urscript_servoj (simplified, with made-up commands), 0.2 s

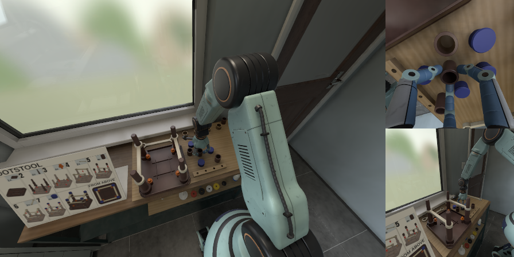R joints -3 36 115 -1 25 60, 439 20 52, -1 -1 -100, 56 -83 0, 33, tips 0 -25 146, 21 12 147, -21 12 147. Torso joints 313. Base. Camera 44 187 743, 63 -19 -75, -29 -96 0
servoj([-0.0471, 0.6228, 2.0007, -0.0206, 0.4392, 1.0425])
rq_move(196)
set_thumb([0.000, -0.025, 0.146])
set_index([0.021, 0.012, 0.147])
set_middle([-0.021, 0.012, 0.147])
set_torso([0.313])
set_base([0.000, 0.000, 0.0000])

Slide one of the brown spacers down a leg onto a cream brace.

servoj([-0.0472, 0.6072, 2.0033, -0.0202, 0.4521, 1.0377])
rq_move(223)
set_thumb([0.000, -0.023, 0.145])
set_index([0.017, 0.010, 0.145])
set_middle([-0.016, 0.010, 0.145])
set_base([0.000, 0.000, -0.0001])
